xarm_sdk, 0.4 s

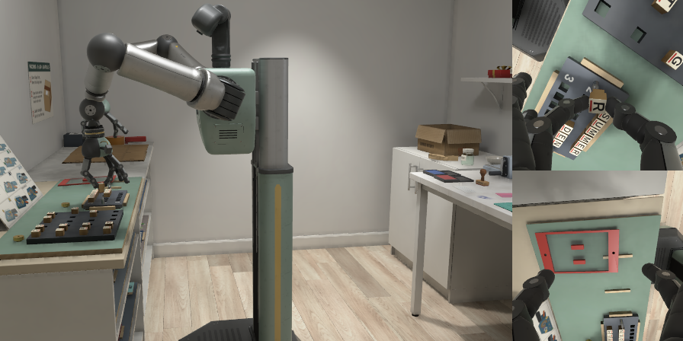R 511 -411 202, -1 -1 -100, -100 -1 1, 100, tips 0 -59 145, 23 101 130, 0 58 147, -23 102 129. L 453 76 104, -5 -1 -100, 88 47 -5, 13, tips 0 16 144, 23 -78 145, 0 -15 146, -23 -78 144. Base. Camera 216 1772 454, -15 -97 -19, -99 16 0
right.set_servo_cartesian([511.5, -411.0, 201.7, 179.7, -0.3, -89.4])
right.set_gripper_position(673)
right.move_thumb(0.0, -59.4, 145.4)
right.move_index(23.0, 101.3, 130.4)
right.move_middle(0.0, 58.2, 146.6)
right.move_ring(-23.0, 102.2, 129.3)
left.set_servo_cartesian([452.9, 76.4, 104.2, -177.1, -1.0, 117.8])
left.set_gripper_position(88)
left.move_thumb(0.0, 16.2, 144.4)
left.move_index(23.0, -78.1, 144.9)
left.move_middle(0.0, -14.7, 145.9)
left.move_ring(-23.0, -78.1, 144.5)
base.move(0.0, 0.0, 0.0)

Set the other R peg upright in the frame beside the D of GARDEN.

right.set_servo_cartesian([511.4, -410.8, 201.9, 179.7, -0.3, -89.4])
right.set_gripper_position(674)
right.move_thumb(0.0, -59.7, 145.3)
right.move_index(23.0, 103.2, 129.2)
right.move_middle(0.0, 58.6, 146.9)
right.move_ring(-23.0, 102.3, 129.2)
left.set_servo_cartesian([451.5, 23.7, 102.5, -177.2, -0.8, 100.5])
left.set_gripper_position(0)
left.move_thumb(0.0, 1.4, 138.2)
left.move_index(23.0, -78.2, 144.8)
left.move_middle(0.0, 7.7, 134.9)
left.move_ring(-23.0, -78.2, 144.4)
base.move(0.1, -0.1, 0.0)
